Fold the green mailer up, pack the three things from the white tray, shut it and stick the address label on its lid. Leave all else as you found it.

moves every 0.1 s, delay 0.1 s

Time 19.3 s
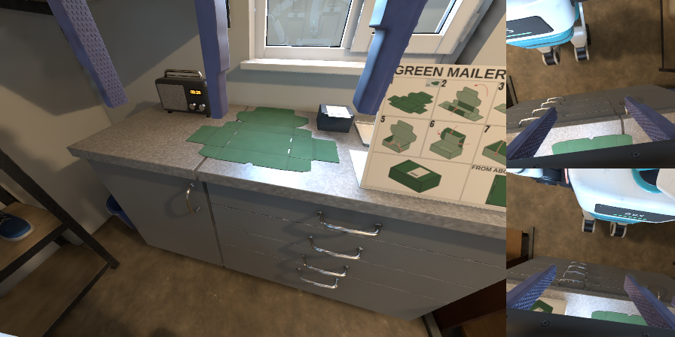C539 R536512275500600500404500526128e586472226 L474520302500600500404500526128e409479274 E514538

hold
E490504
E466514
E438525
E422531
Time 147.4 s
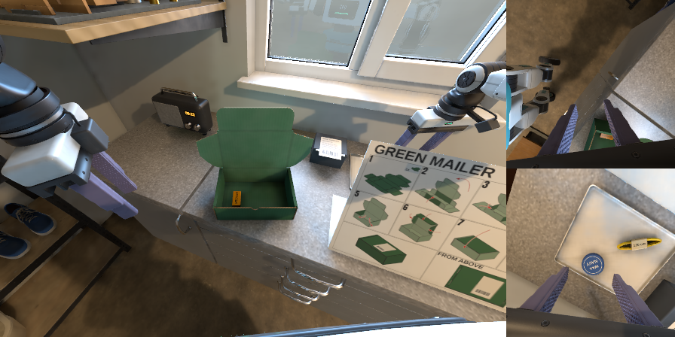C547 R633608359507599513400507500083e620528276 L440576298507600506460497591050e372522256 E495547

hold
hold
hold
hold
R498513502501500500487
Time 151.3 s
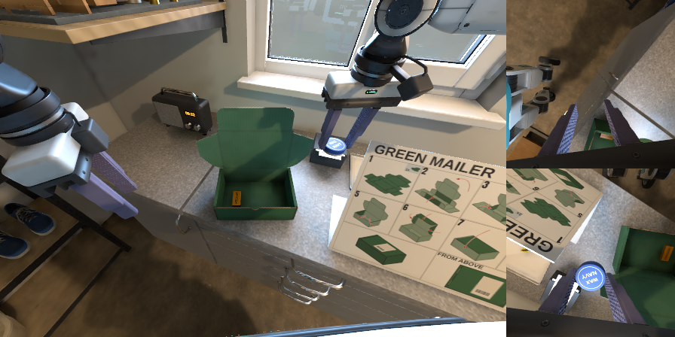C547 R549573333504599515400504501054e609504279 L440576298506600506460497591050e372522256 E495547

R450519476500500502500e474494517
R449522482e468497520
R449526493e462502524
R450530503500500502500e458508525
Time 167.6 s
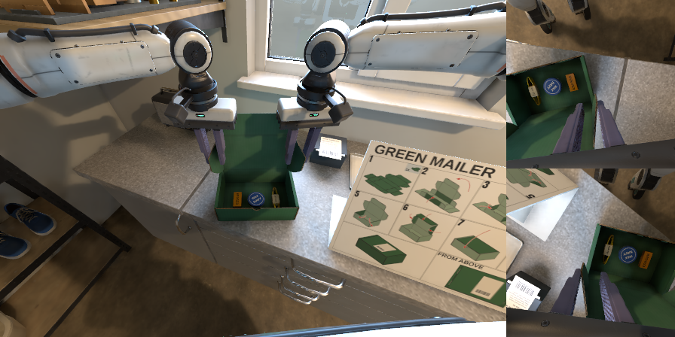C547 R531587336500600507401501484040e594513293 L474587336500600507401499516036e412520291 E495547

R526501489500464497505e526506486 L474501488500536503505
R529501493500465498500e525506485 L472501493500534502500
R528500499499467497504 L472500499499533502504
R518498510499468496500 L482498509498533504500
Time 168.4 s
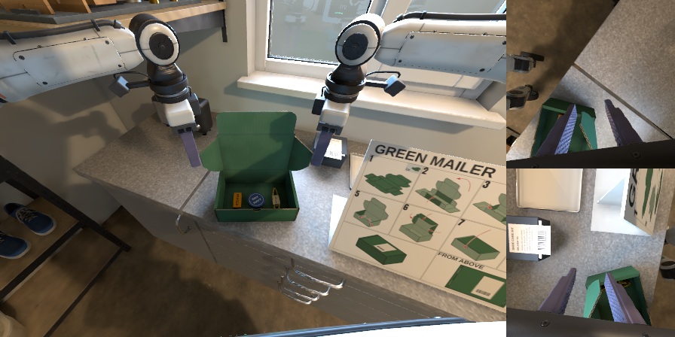C547 R546585340504600505464506407058e603516289 L459585340497600504465495594058e404522287 E495547

R502495522499469495500 L499495522499531505500e519497508
R501497513500481497500 L499497514500519503500
R500499505500493499500
L500499500501501500500
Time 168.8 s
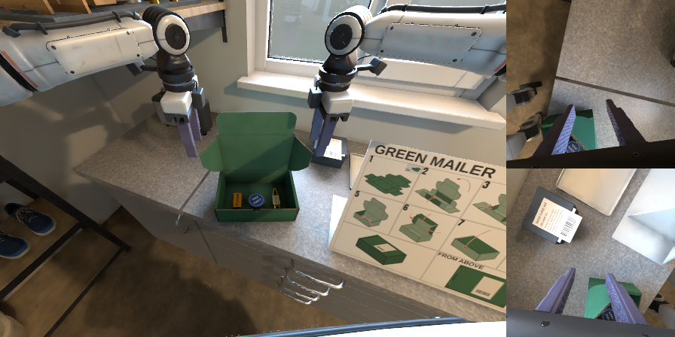C547 R547584347507600505499505400058e597516293 L459584348493600505500495600058e411521291 E495547

L500500500
hold
R498500499501500501500 L503501499
R485500494504500506500 L518501494504500495500
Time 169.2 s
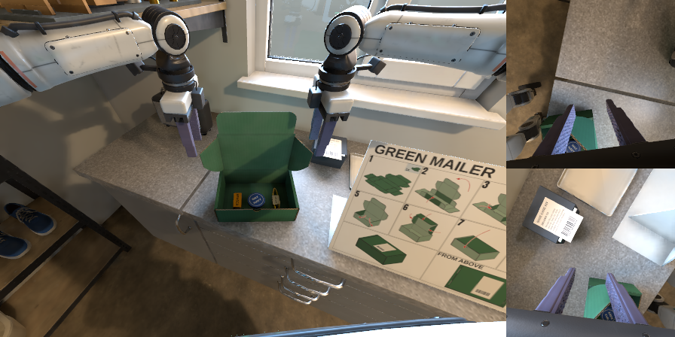C547 R546584347507600505500505400058e597516293 L459584348493600505501495600058e411521291 E495547

R472500489507499510506 L534501490507500490506
R469500490505498510500 L534500490505500489500
R472500494502499509504 L528500494502501490504
R476501498500499509500 L524501498500501491500
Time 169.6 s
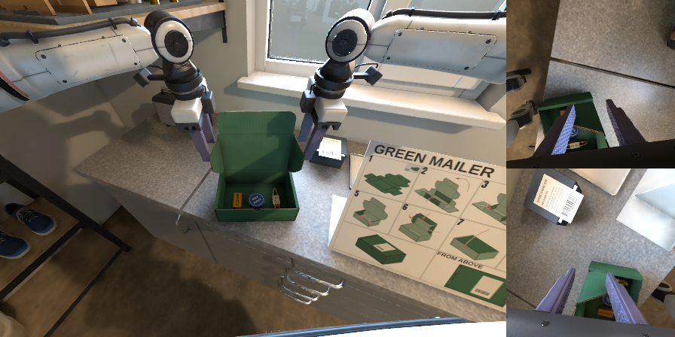C547 R534584344493599513500513401058e600518292 L473584344508599512500487599064e408524290 E495547

R479501498499499508490 L522501499500501493484
R481500498499500506500e497500502 L520499499500501494500
R483499499500500504477 L517499499500500495469
R485500500 L514500501
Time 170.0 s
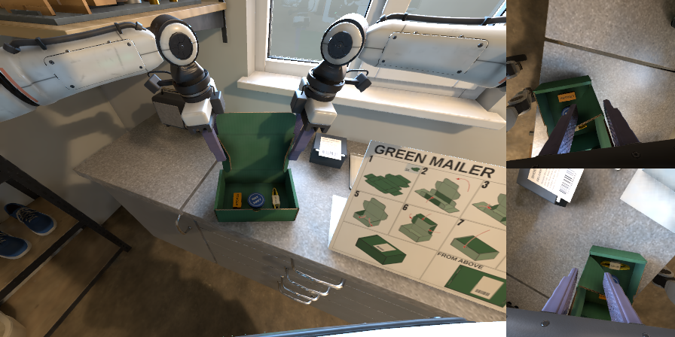C547 R527584343484598512500512401038e599519292 L480584343516598512500488599038e409526291 E495547

R487501501500500501486 L512501502500500499486
R491500502 L510500502
R494500502500500501491 L506500502500500500491e507495502
R496500503500500501491 L503500503500500500491e503496500
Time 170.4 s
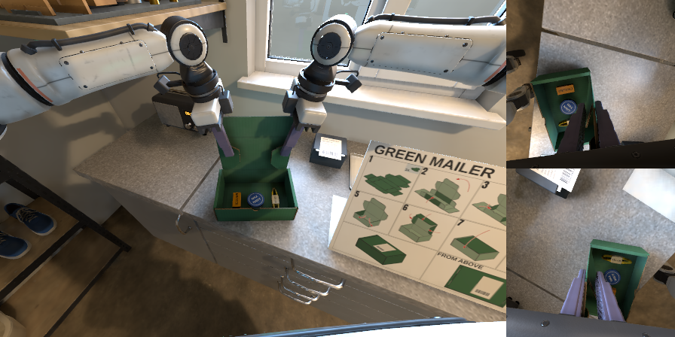C547 R522584344483598512500512401011e596519294 L485584344517598512500488599010e412526292 E495547

R499500503500500500490 L501500503500500500495
L501500502500500500495
R500500500501500500520 L500500501501500500521
L500500500
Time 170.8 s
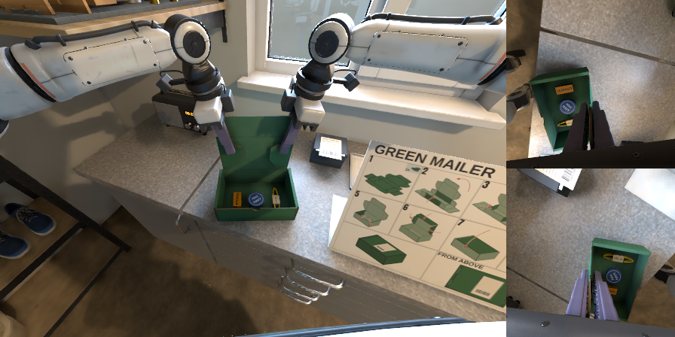C547 R522584345483598512500512401010e595519295 L485584345517598511500488599009e414525292 E495547

hold
hold
hold
hold
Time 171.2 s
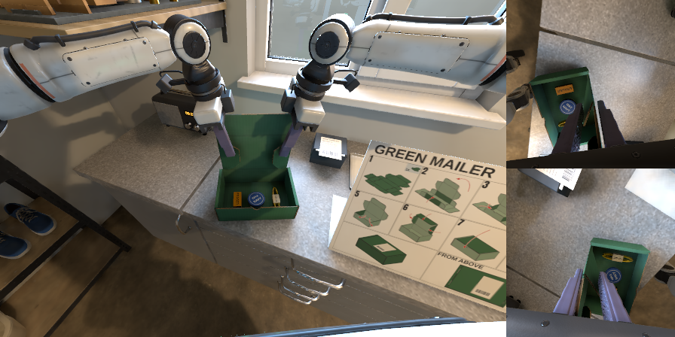C547 R521584344483598512500513401030e595519295 L485584345517598512500488599030e413525292 E495547

R500500500500500500530 L500500500500500500530
R500500496 L500501497
R500501492500500500529 L500501492500500500528
R500501490 L500501489
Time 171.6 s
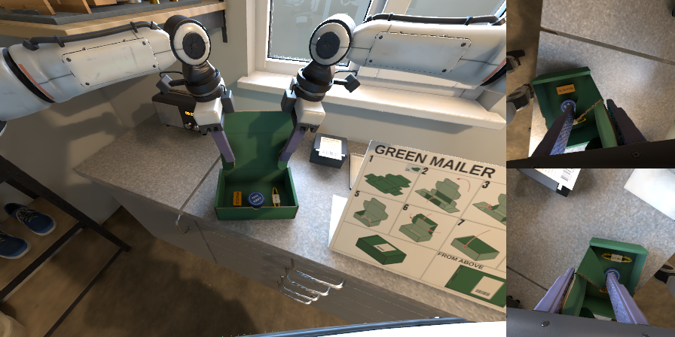C547 R521584343483598512500512401071e596519294 L485584344517598512500488599071e413525292 E495547

R500501489 L500501488
R501500490 L500501490
R501499492500500501500 L496500493
R500491496500499507500 L476499497499499506500
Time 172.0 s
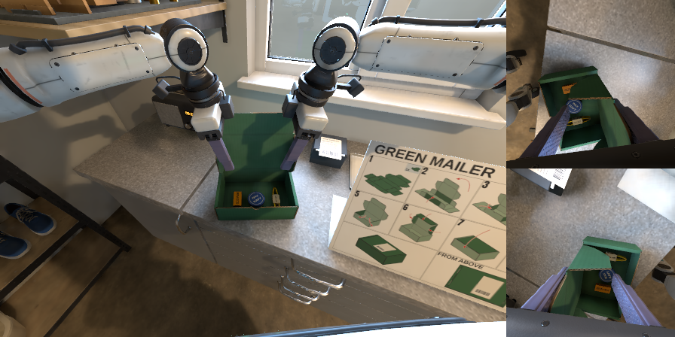C547 R521585339483598512500513401080e598519293 L485585339517598512500487599079e410525291 E495547

R499482499500498512497 L455501501499498511483
R499478500500498514500e521505487 L455513507497499508500
R496478501500498514490e517502488 L466527513495500502460
R489480504500499511500e506500495 L480539518494500496460e496521502
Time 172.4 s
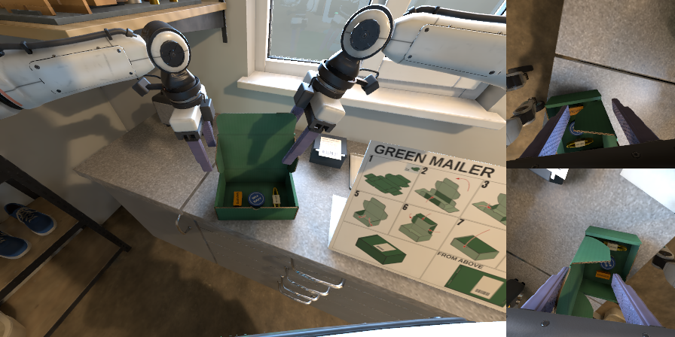C547 R521577338466593512500513401074e605521289 L469588341507599509500491600076e405525289 E495547

R483482506501499506491 L491544520493501490460e500528503
R479485506503499503500 L500541522495501482474e496533500
R478487506503500501491 L506535522498500474467
R478488506503500500500 L511529522500500469500
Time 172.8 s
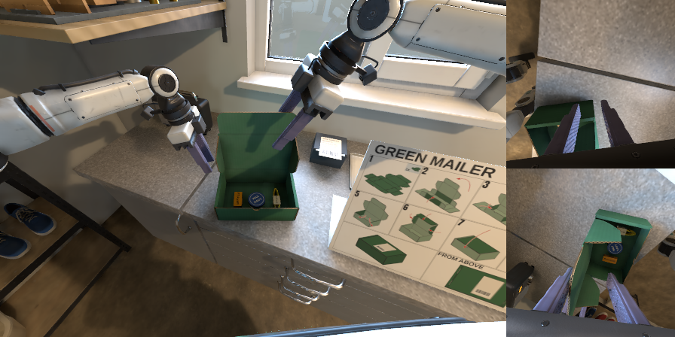C547 R512568341458589515501516401052e603518290 L467608351532595499500501600039e403541289 E495547

R478488507503500500492 L517525520501500470460
R479488508503500500500 L529523513502499479500
R481489507 L539520506502499489500
R489493504502500500500 L529511502501500495500
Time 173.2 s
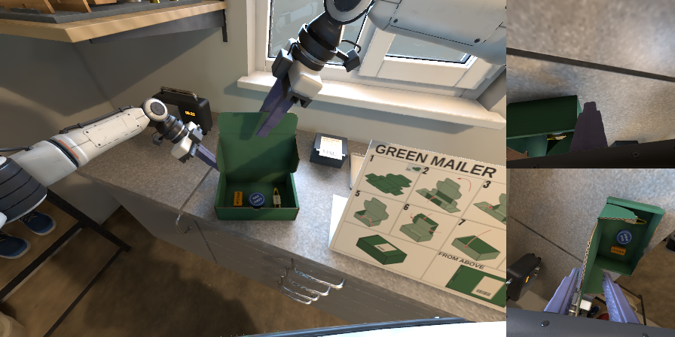C547 R504564344458589518501520402044e597516293 L476617356560580500500500600000e405554288 E495547

R497498501 L511503501
hold
hold
R501501499501501501486 L501500493
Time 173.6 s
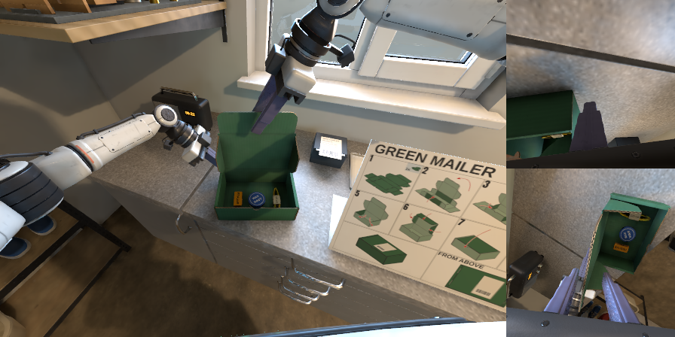C547 R502563345458589519501521402044e594515294 L481619357562579500500500600000e409557289 E495547

R501501498503502501460 L502500487500501500500e490497497
R501500499503502500460 L502500490500502500500
R501499500501501500460
R500500501500500500462
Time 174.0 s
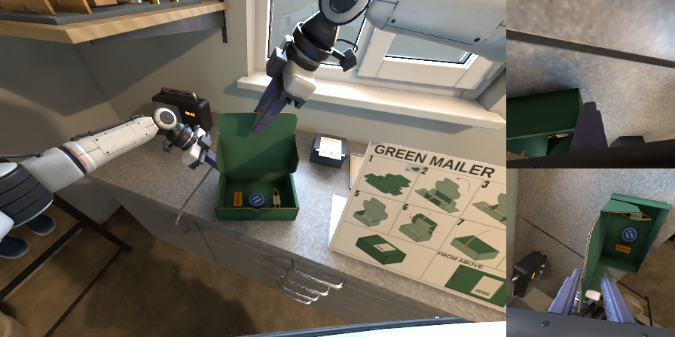C547 R502563344458588523498524403028e596515293 L481619354562579499502499600000e406556288 E495547

R500500500
R500500500 L500500499
hold
hold
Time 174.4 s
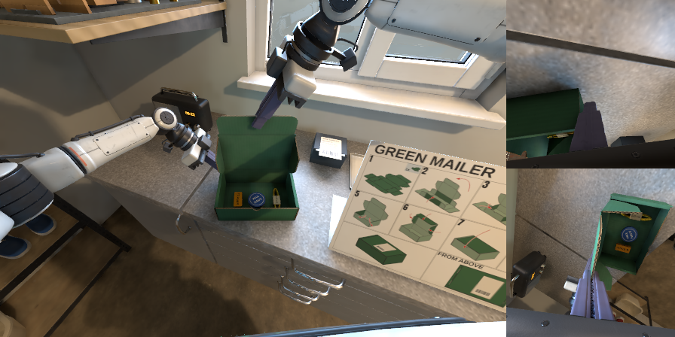C547 R503563344458588522499524403002e596515293 L481619353562579499502500600000e406557288 E495547

hold
hold
R500501500503500500500
R501503497516501499500
